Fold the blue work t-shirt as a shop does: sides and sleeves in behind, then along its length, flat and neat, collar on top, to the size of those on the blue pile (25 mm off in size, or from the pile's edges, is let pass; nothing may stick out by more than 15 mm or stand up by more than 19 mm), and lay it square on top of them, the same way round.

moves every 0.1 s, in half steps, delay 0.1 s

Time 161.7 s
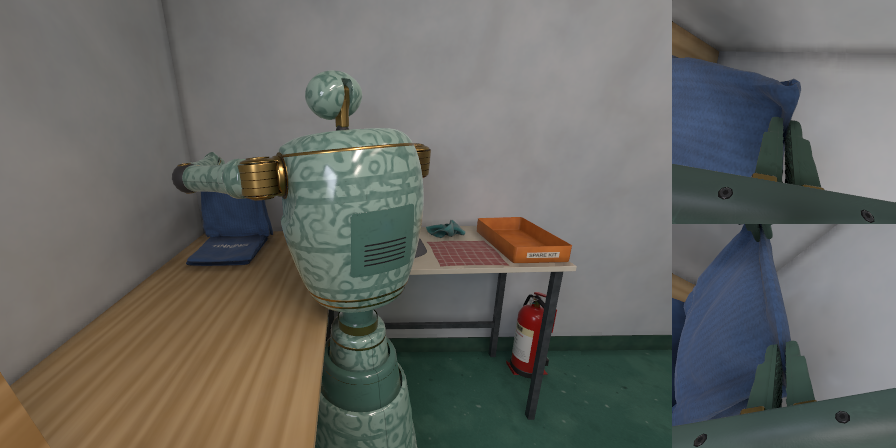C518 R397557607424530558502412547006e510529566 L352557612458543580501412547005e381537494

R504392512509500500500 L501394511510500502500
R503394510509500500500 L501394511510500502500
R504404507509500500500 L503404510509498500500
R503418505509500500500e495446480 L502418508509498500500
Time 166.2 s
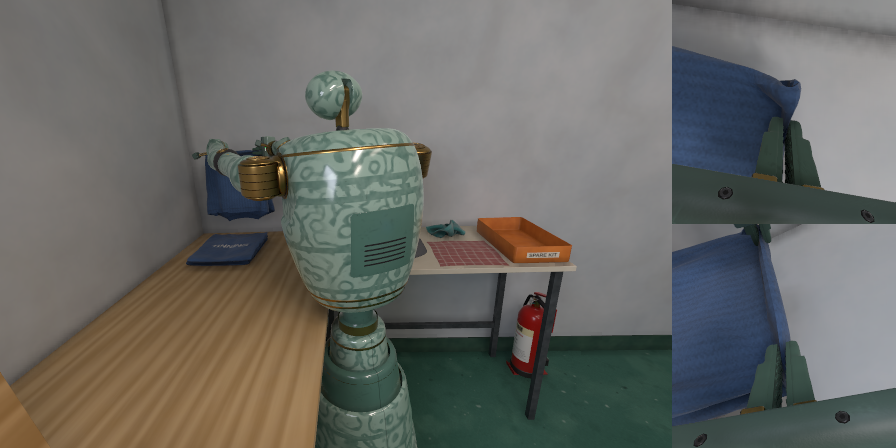C518 R398532630422511562501402518006e504520560 L353532635459516590500401517005e405529519

hold
hold
hold
hold
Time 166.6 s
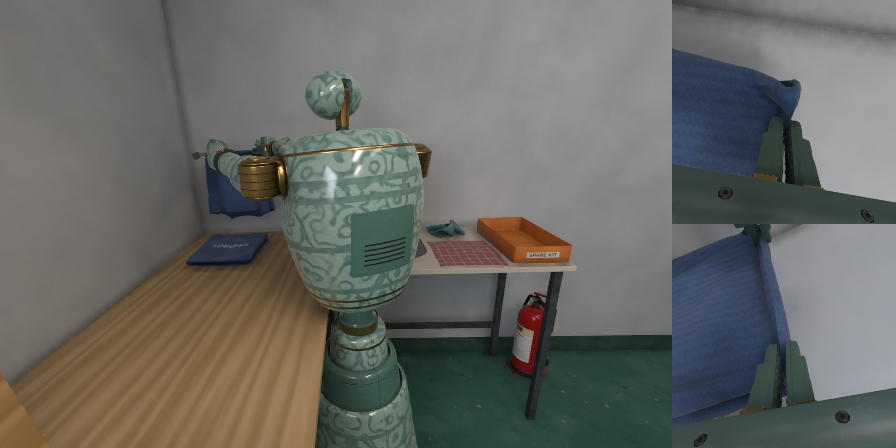C518 R398532630422511562501402518006e504520560 L353532635459516590500401517005e405529519

hold
hold
hold
hold
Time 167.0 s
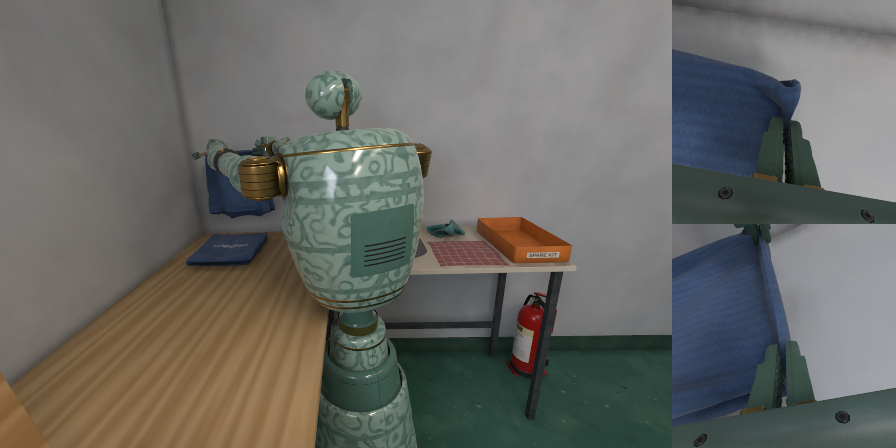C518 R398532630422511562501402518006e504520560 L353532635459516590500401517005e405529519

R502504499 L500506500
R502514499 L500514500
R502526499 L502526499
R502536499 L501534497
